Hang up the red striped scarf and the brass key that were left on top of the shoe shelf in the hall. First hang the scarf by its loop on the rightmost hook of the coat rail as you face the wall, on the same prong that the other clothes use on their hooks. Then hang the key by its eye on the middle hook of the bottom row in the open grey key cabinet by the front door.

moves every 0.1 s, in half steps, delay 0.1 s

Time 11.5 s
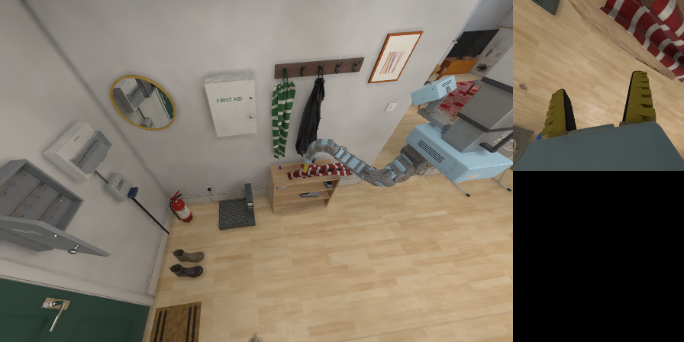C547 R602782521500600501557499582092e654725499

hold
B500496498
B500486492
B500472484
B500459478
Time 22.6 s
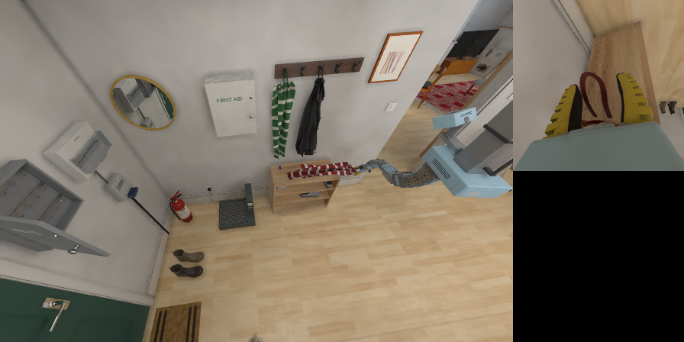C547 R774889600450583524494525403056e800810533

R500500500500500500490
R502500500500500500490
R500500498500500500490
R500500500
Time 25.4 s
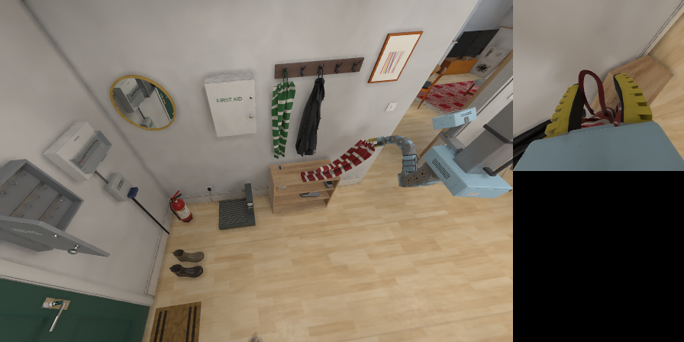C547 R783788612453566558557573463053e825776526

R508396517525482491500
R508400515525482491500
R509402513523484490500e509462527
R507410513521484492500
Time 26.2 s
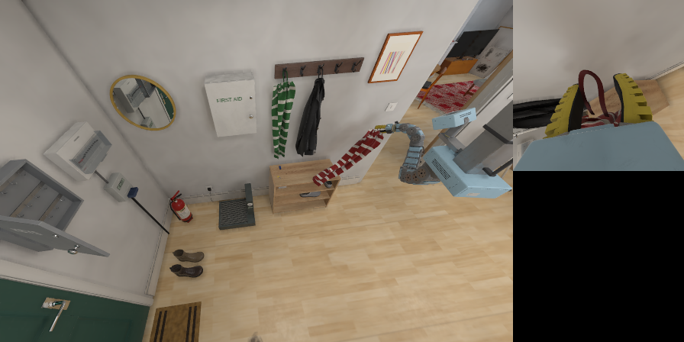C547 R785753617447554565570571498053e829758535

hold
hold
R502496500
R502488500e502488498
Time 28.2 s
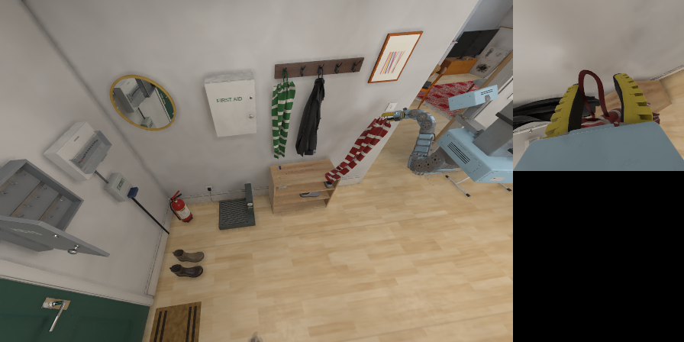C547 R786719617447554565571571499053e829726536

R500462500e502460498
R500472500e500468498
R500484500e500482498
hold
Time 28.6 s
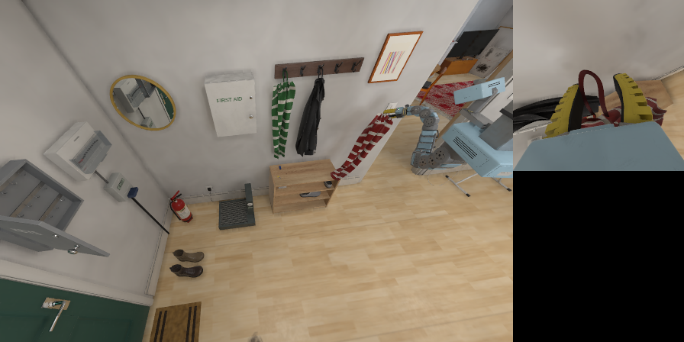C547 R786712618447554565570571499053e829718535

hold
hold
hold
B499503504
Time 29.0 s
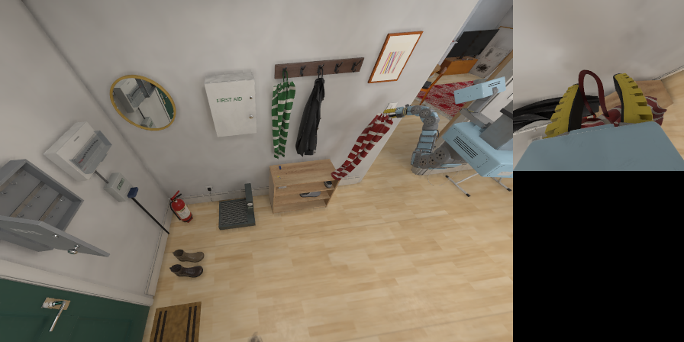C547 R786712617447554566570571499053e829717535

B497513517
B495526534
B493538549
R496500500 B493544556
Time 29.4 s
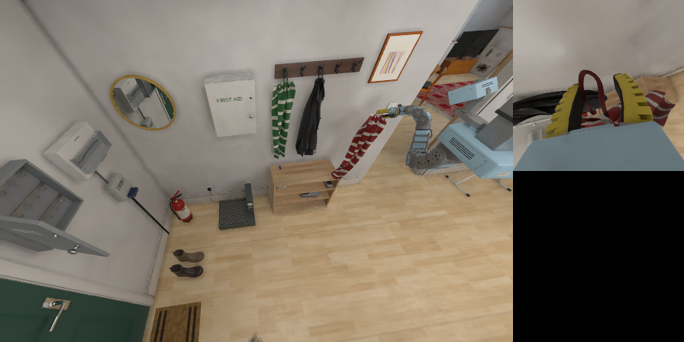C547 R763712616442554561570571504053e817717537

B495544556
B497538549
B499527535
B501512516
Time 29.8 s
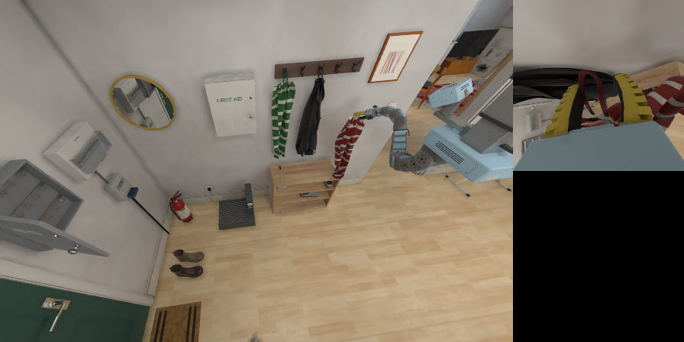C547 R709712609433554551569571515053e772717540

hold
hold
hold
hold
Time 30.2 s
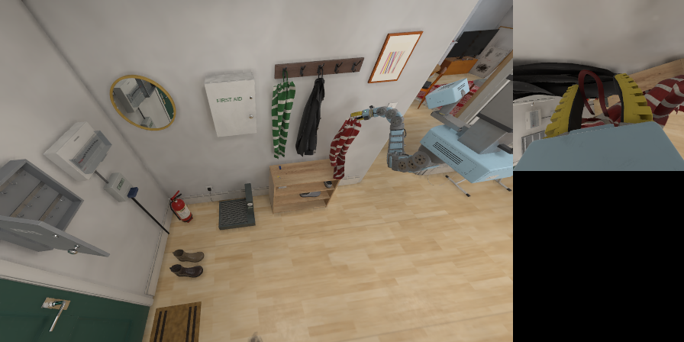C547 R709712609432554550568571516053e771717540

hold
R500484498502500498500
R498466496508500497500
R494438495515502494500
R493414493521502492500
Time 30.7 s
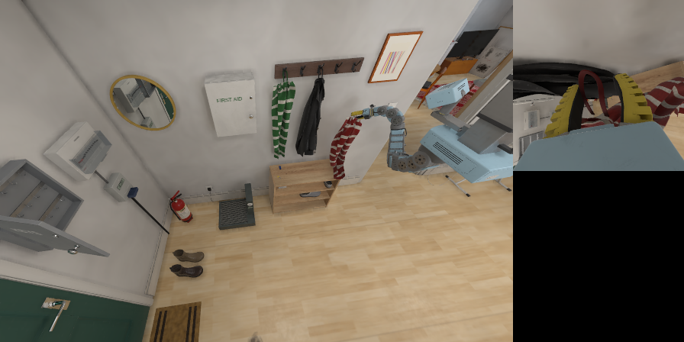C547 R709708609433553552569570518053e771715540

R495400491523502490500
R495400491523502488500
R493396491525502489500
R493394491527502489500
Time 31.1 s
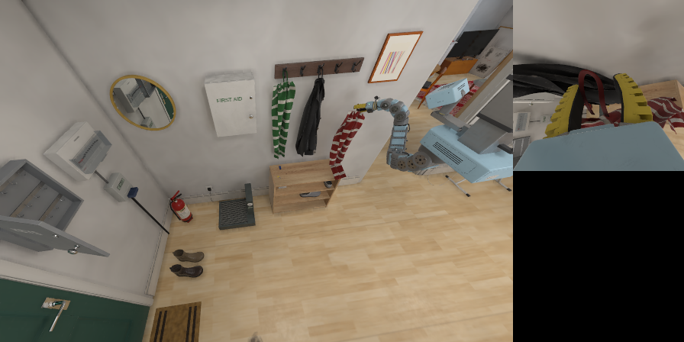C547 R707684607439548563576558529053e768698540

R493396491527502489500
R491394489527502491500
R493396491527504491500
R493394491527504489500
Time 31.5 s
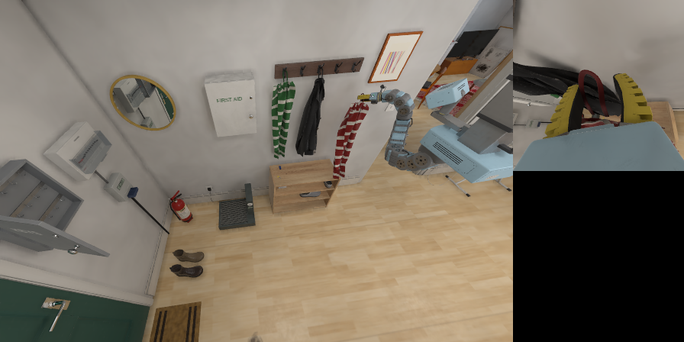C547 R706664605443540572580546538053e764687539

R493394491525504489500e461444506
R493396489525504489500
R491394489527502489500
R491396489527502489500
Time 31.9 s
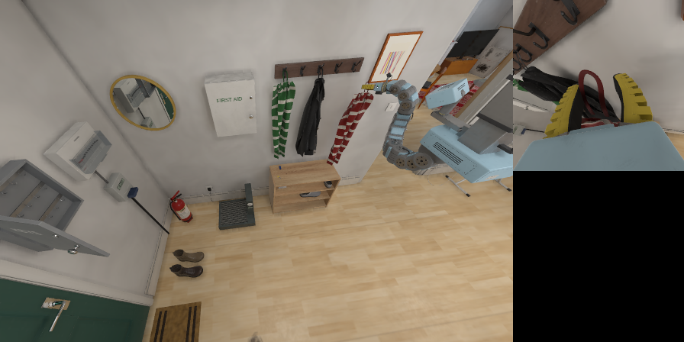C547 R704637602449529581585528544053e753671540

R493396491527504489500
R493396491527504489500
R493400489527504489500
R493408491525504491500
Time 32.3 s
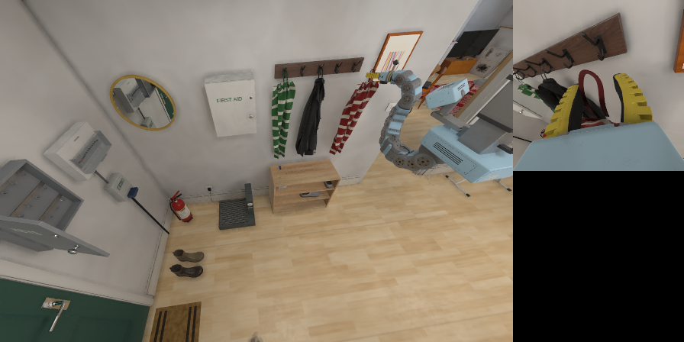C547 R703614600452517586588511547053e741658539

R497430494519504494500
R496458496513502495500
R498480498
hold
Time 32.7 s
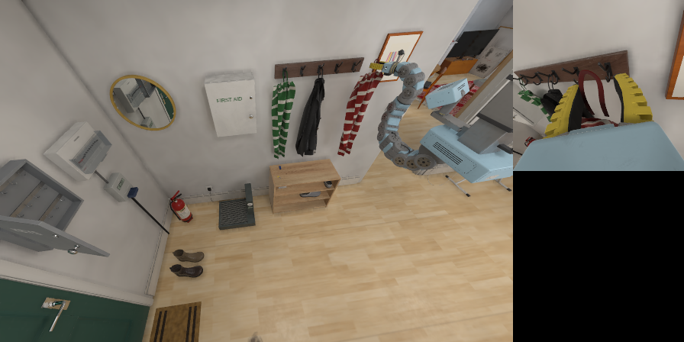C547 R702602598454509588589501546053e736652538

R500498500502500500500
hold
hold
hold
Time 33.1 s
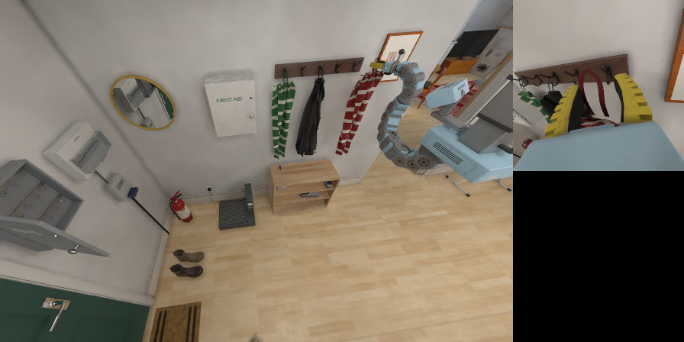C547 R702601598454508588589500546053e735652538

R495502510
R488506521500502500500
R476510540
R468514555498504500500
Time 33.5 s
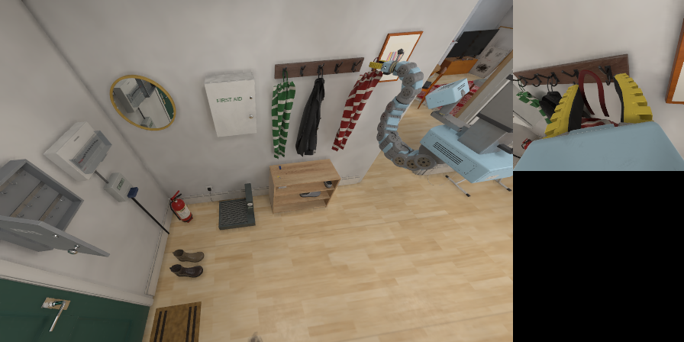C547 R700601602454508589589500546053e731653540

R465514565
R463514566500504500500
R469514565500506498500
R474510557
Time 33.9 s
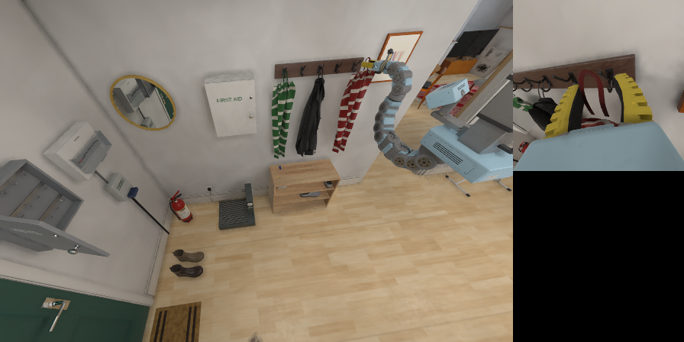C547 R692605617456511589590500544053e720652543

R482510554
R491508549
R495512544
R498514534
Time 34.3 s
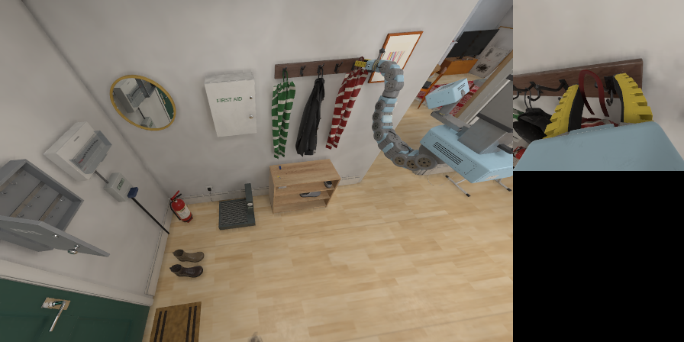C547 R688607627457511590590500543053e718651545

R498518536502502500490
R498522534502502500490
R499524528502500502490
R498530518
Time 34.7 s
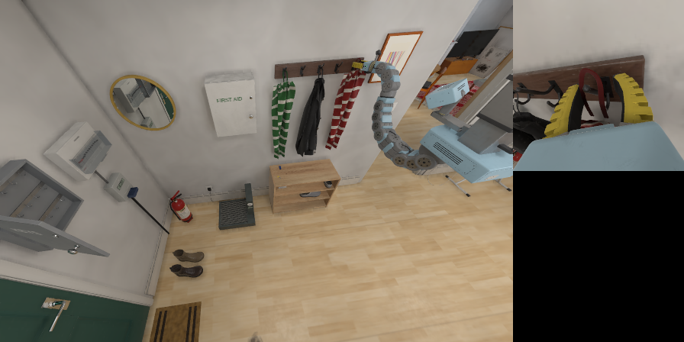C547 R688612635458511590590500543052e718655548

R499528510
R499522508
R501514506
R500512504
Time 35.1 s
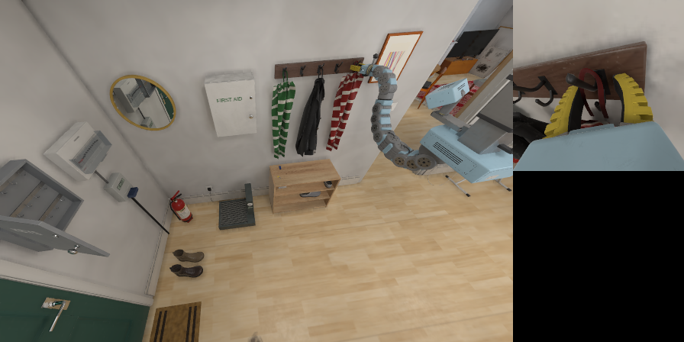C547 R687616636457510590590500543052e718659549

hold
R499512506
hold
R501512506498502498500
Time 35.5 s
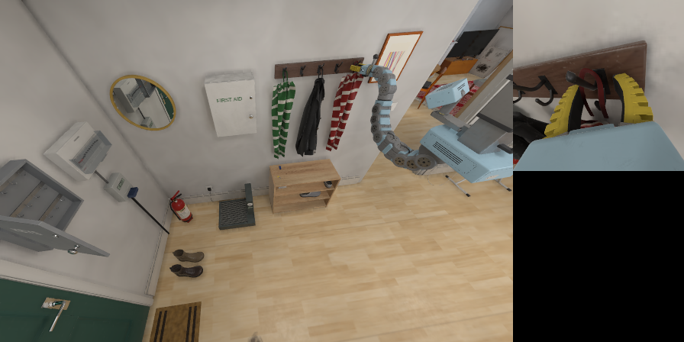C547 R687617636457509590590500543052e718660549

hold
hold
R500502500500500500500
hold
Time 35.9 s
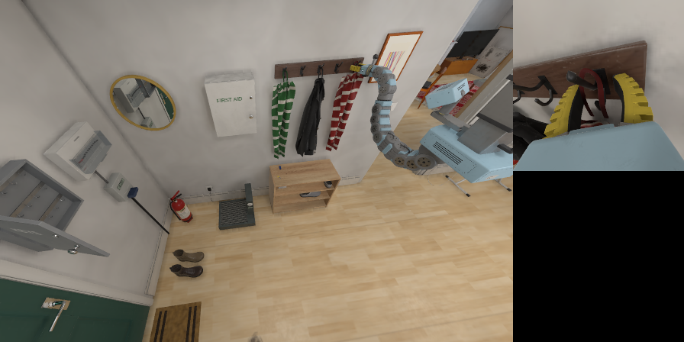C547 R687617636458509590591500542052e718660549

R500500500
hold
R502500502500500500522
hold
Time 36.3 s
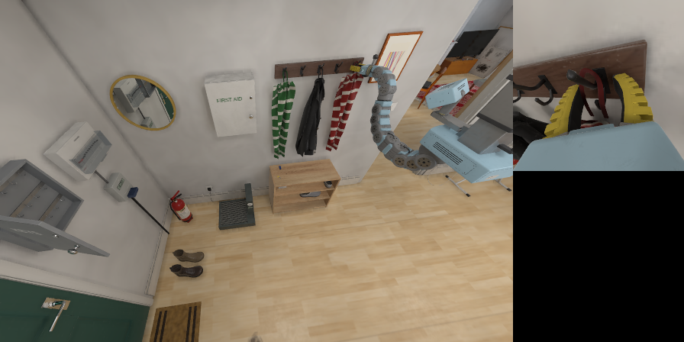C547 R687617636458509590591500542052e718660549

hold
hold
hold
R505502494
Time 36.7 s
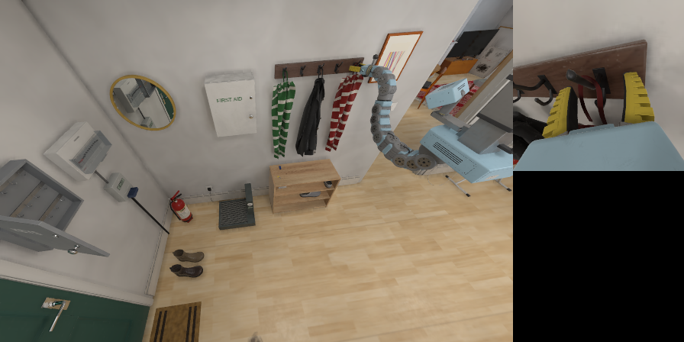C547 R687617636458509590591500543076e718660549

R511508487498500500500
R517506470
R524500450
R529498439
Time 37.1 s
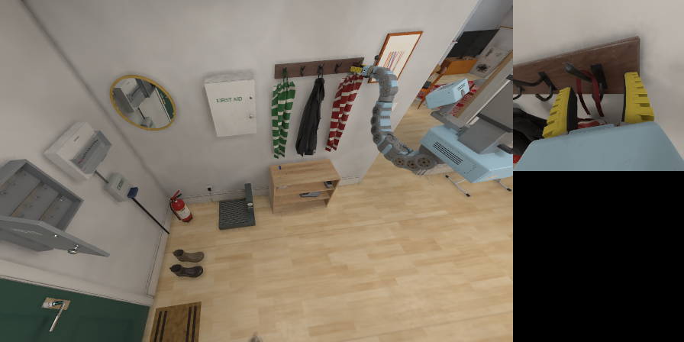C547 R691617631458510590591500542076e722664547

R533498433
R532496429500498496500
R530498425503496490480
R533496419507496487500
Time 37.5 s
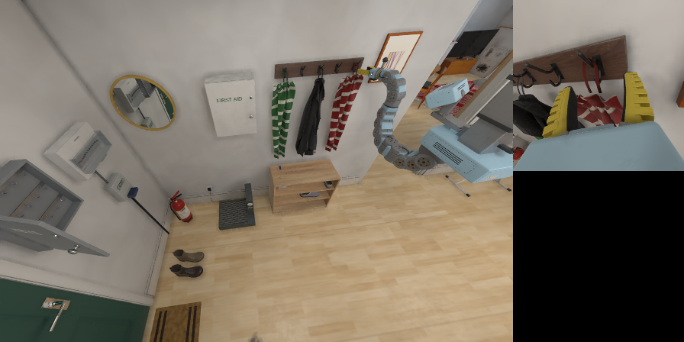C547 R697617617459509591591499542076e730666545

R535498415510494483463
R534498411513492477500
R534498407515492471480e602486465
R534498407517492472500e610482452
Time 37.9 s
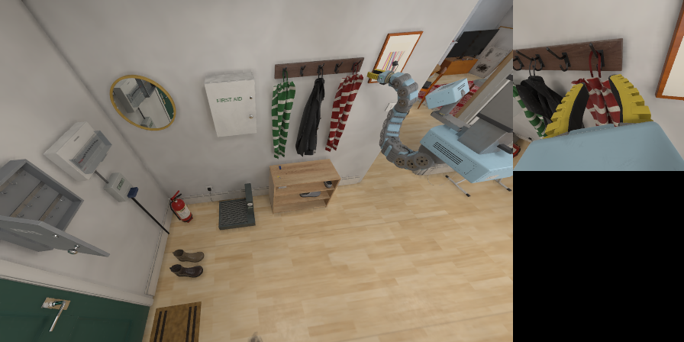C547 R706616595457506590588480543035e753667537

R532502413515492473486e604478451
R523502432510492479500e581480463
R515502457505494487500
R506500479503496492500
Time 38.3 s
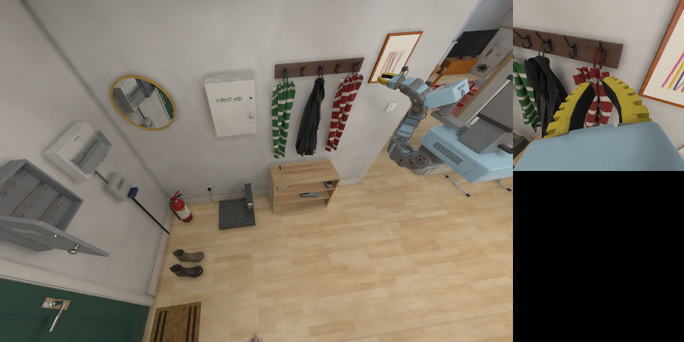C547 R712617579455503589582462543016e768663529

hold
hold
hold
B500502500
